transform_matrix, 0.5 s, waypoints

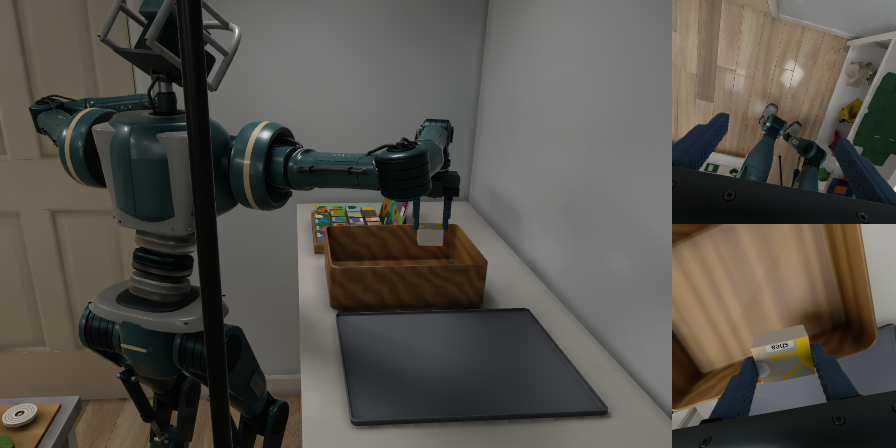R 253 -523 184, 0 -1 -100, 28 -96 1, 55. L 379 263 191, 0 0 -100, 42 -91 0, 110. Base. Camera -935 -716 630, 88 31 -35, 34 -94 1
right matrix: 0.959 0.284 0.000 0.253 0.284 -0.959 -0.013 -0.523 -0.004 0.013 -1.000 0.184; gripper: 0.055
left matrix: 0.907 0.421 -0.004 0.379 0.421 -0.907 -0.004 0.263 -0.005 0.002 -1.000 0.191; gripper: 0.110
base: 0.000 0.000 0.000

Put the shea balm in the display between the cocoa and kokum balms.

right matrix: 0.477 0.879 0.005 0.343 0.879 -0.477 -0.002 -0.448 0.000 0.005 -1.000 0.184; gripper: 0.053
left matrix: 0.907 0.421 -0.004 0.378 0.421 -0.907 -0.004 0.263 -0.005 0.002 -1.000 0.191
